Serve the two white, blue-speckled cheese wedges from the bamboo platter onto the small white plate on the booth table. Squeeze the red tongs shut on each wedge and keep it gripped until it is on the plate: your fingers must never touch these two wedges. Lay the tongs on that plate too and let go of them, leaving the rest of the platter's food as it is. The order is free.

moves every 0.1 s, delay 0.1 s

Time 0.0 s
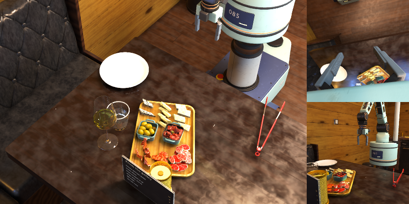C550 R554829605500600500579500439080e589699658

hold
R501500498500497500500
R504502494500493500497
R508504488500486500500
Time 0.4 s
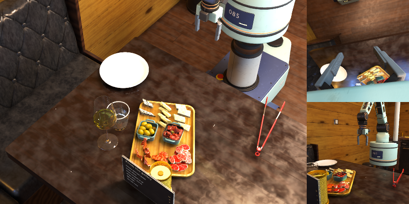C550 R555829605500600500580500440078e589699658

R512506481500479500497
R516508475500470500500
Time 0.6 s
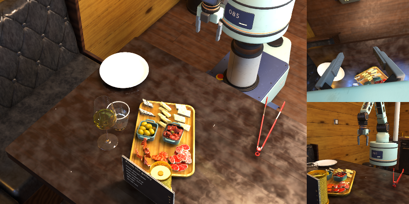C550 R557830602500600500587500451074e589700656

R519511469500463500497
R522512465500458500500
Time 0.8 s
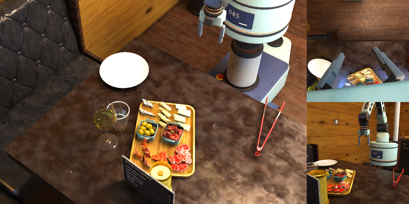C550 R559831598500600500593500464071e588701654

R524513463500457500496
R524513462499456500500
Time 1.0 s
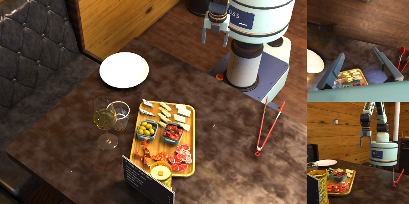C550 R564834591500600501600500496067e586704650

R524513462499456500500
R524513462499456500500
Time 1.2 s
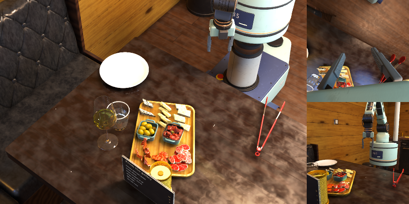C550 R568837584500600500597500523067e585707646

R524513462500456500495
R524513462500456500500
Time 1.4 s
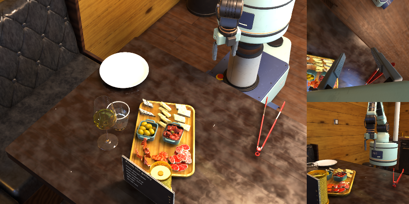C550 R571838579500600500591500542063e584710642

R523513462500456500500
R523513463500456500500
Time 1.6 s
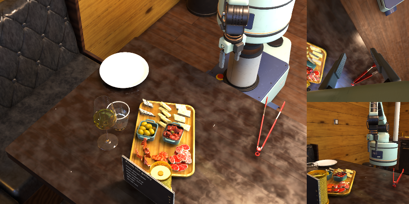C550 R577841571500600500572500570062e582715638

R523513463499455500500
R524513462499455500500
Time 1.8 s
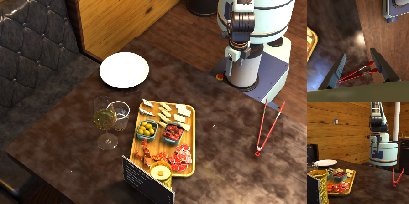C550 R581844564500600501550500586062e581719633

R524513462499456500497
R524513462500456500500
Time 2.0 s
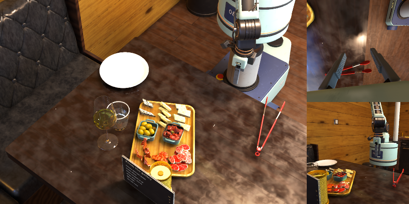C550 R585846558500600500525500597062e580724629

R524513462500456500497
R523513463500456500500
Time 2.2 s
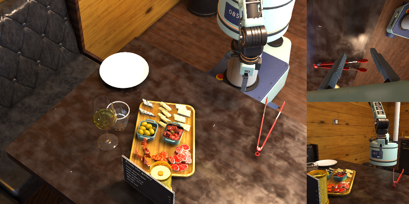C550 R590848551500600500498500600059e579730625

R523513463500456500500
R523513463500456500500
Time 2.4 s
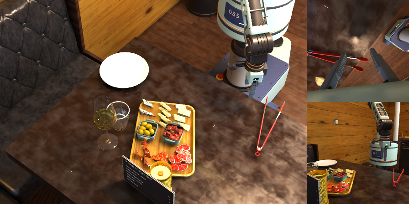C550 R593850546500600501479499598059e579736620

R524513462499456500500
R523513463499457499500
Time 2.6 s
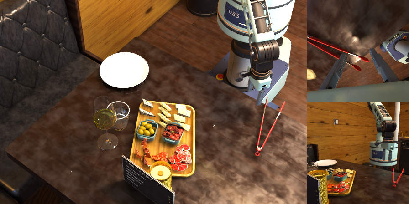C550 R597852540500600501453499588059e580743616

R522512465499459499500
R519510469500464500500
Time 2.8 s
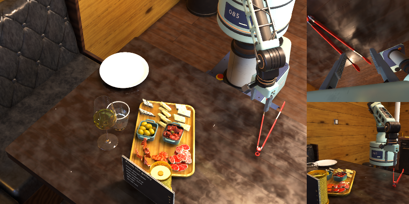C550 R601855533500600500432500573059e581750612

R516509474500469500500
R513506481500477500500
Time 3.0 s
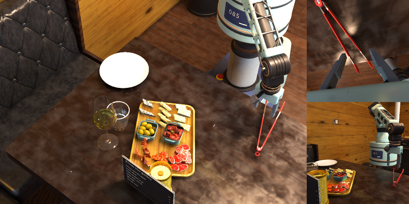C550 R604857528500600501418500557059e584756609

R508504488499485500500
R505502493499491500500
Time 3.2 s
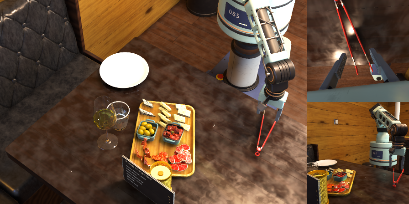C550 R607858525500600501411500545059e585759607

R502501497
hold
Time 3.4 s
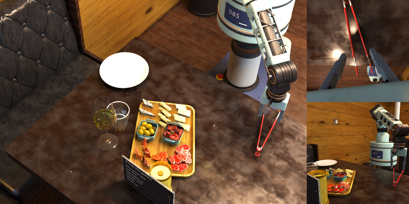C550 R607858523500600500408500540059e586760607

hold
hold
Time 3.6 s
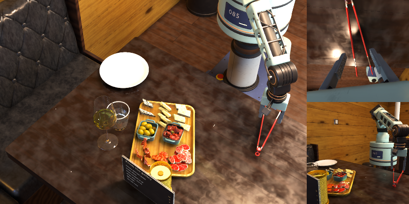C550 R607858523500600500408500540059e586760607

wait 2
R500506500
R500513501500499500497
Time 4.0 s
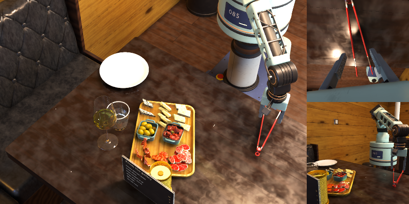C550 R607859523500600500408500540059e586760607

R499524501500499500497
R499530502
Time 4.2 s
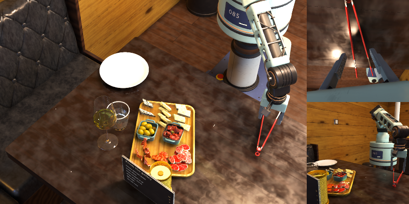C550 R607862523500600500408500539059e586762606

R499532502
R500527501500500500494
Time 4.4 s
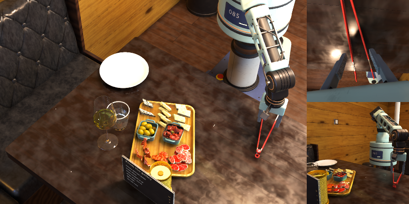C550 R606868524500600500408500539050e586765605

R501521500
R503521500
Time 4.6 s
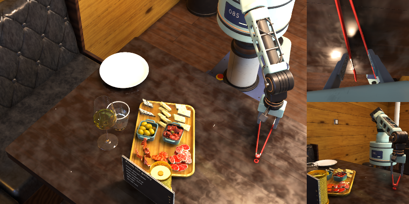C550 R606868524498600500408498539048e587766605

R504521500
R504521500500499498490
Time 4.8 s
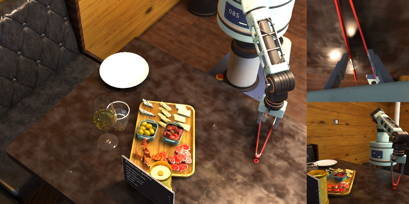C550 R606869524497600501408497539044e587766605

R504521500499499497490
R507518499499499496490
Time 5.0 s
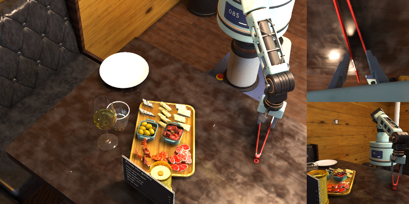C550 R606869524497600501408497539033e588767604

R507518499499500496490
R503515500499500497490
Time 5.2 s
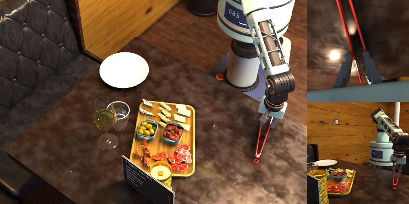C550 R606870524498600501408498539025e587767604

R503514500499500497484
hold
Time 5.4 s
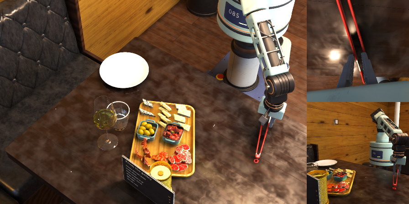C550 R607871524499600500408499539008e587768604

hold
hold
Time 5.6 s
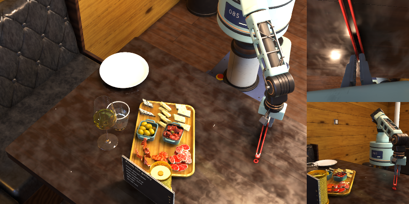C550 R607871524499600500408499539007e587768604

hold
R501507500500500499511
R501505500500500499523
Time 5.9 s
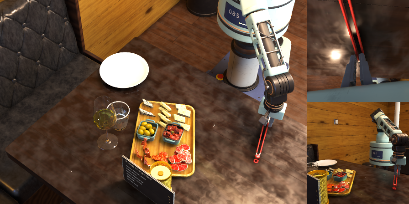C550 R607871524499600500408499539008e587768604

R501504500
R501502500500500499534
R500502501
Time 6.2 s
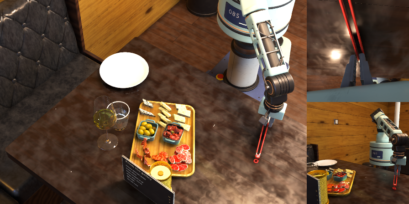C550 R608870523500600500408500539018e587767605

R495504503501500500527
R497505503
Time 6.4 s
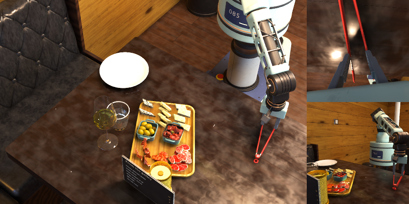C550 R608868523500600500408500539045e587766605

R496503503501500500515
R497499503
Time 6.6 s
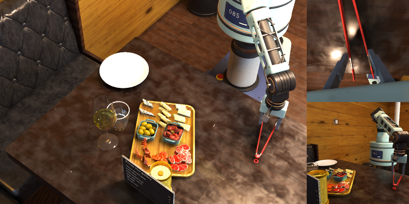C550 R608868523500600500408500539054e587766605

R500494502
R503486500
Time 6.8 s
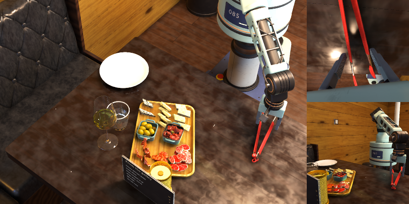C550 R607867524500600501408499539060e586765605

R499481498499499499500
R496481493499498500500
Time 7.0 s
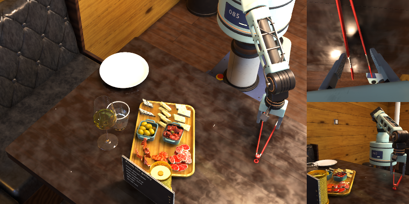C550 R607864523500600500408500539060e586763606

R493482487500497500500
R492486486500497500500
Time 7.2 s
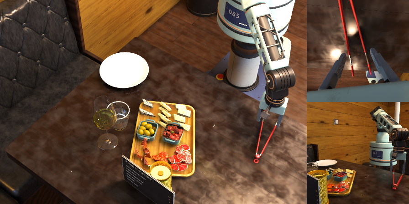C550 R606861522500600500407500537060e586763606

R493491488500497500500
R496495493
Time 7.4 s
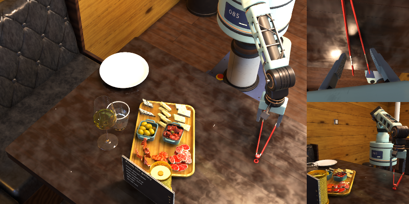C550 R605859519500600500406500535060e587764605

hold
R499499498
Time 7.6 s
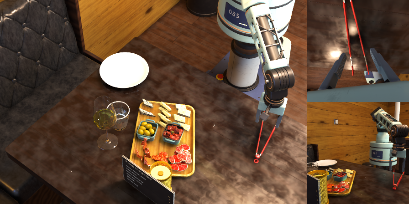C550 R604859518500600500406500535060e588765605

hold
hold
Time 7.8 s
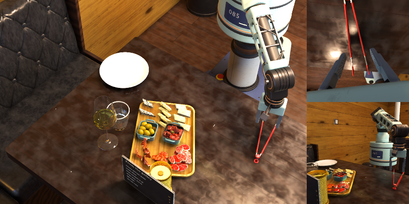C550 R604859518500600500406500535060e588765605

hold
hold
R501506499500501500500
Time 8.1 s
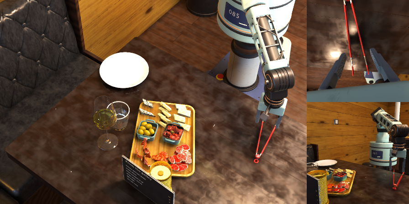C550 R604859518500600500406500535060e588765605

R502513497500502500497
R503524496500503500500
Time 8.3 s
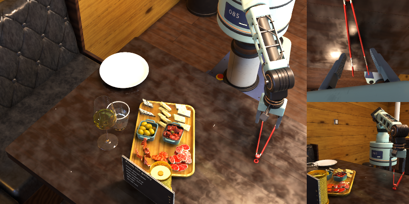C550 R604861518500600500407500536060e588767604

R503529495500504500494
R502531497
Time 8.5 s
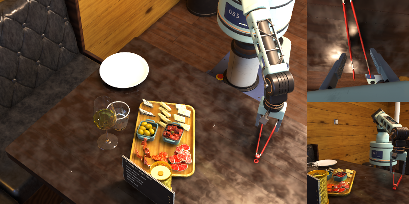C550 R605866517500600500407500538054e590771603

R501526498500502500496
R500519499
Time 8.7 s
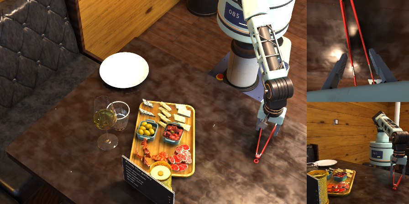C550 R605872516500600501408500539050e591775602

R500512500
hold
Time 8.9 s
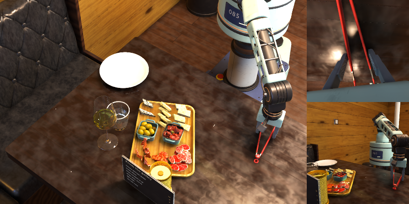C550 R605874516500600501408500539050e591777602

hold
hold
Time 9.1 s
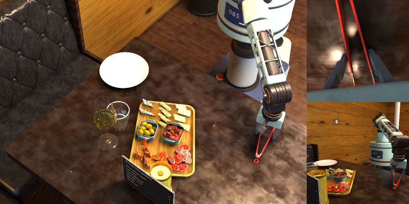C550 R605874516500600500408500539050e591777602

R500500500500500500460
R500500500500500500460
R500500500500500500460
hold
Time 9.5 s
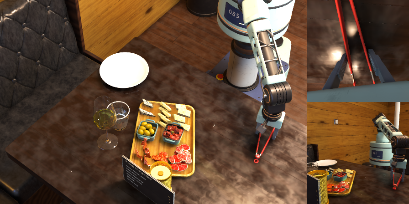C550 R605874516500600500408500539045e591777602

R500499500500500500465
hold
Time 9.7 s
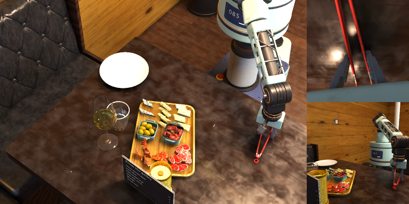C550 R605874516500600500408500539013e591777602

R500499501500500500497
hold
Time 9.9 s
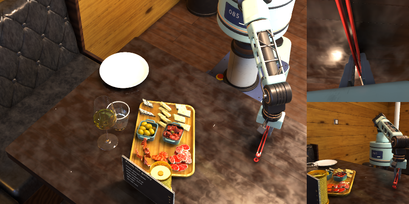C550 R605874516500600500408500539011e591777602

hold
hold
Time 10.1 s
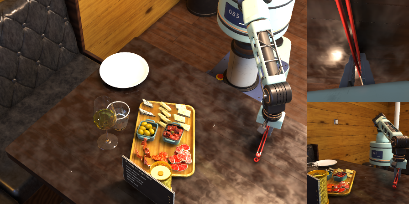C550 R605874516500600500408500539011e591777602

hold
hold
R501498500
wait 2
R500492501
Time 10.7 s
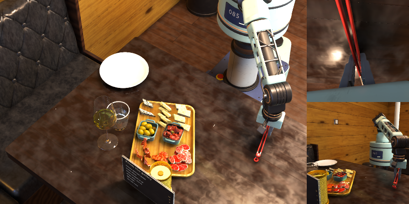C550 R605874516500600500408500539011e591777602

R500485501
R500472501
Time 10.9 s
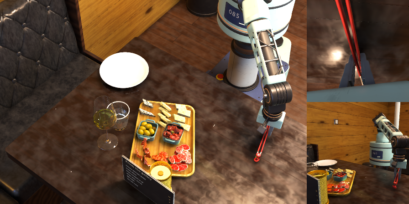C550 R605873516500600501408500539011e591775602

R500463500
R497459501500501500500
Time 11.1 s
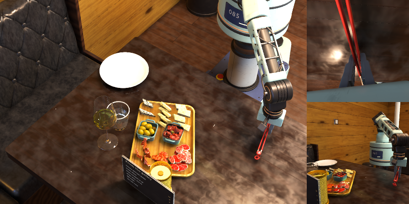C550 R605866516500600500408500539011e590772603

R493461503500502500500
R485471507500505501500e487478509
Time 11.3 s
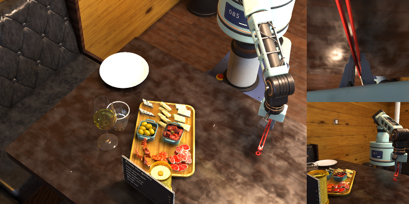C550 R605861516500600500408500540011e589767604

R475479510499509503500e482480510
R462487515499514504500e478479513
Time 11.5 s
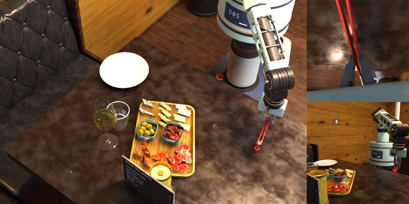C550 R602856517499600500409499542011e587763606

R451491518499518505500
R443493521499520505500
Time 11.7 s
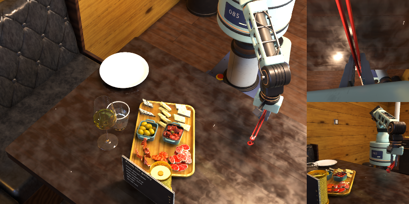C550 R593854521496600499415497553011e582759608

R440493523498521506500
R438493525498522507500
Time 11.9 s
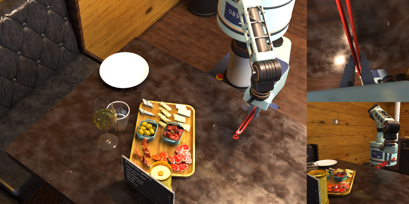C550 R585853523493600499421495561011e578755611

R437492525498523507500
R437492525498523506500
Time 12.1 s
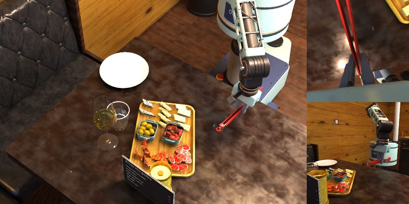C550 R574852527489599499430493571011e575751614

R437492524498523506500
R437492525499522507500
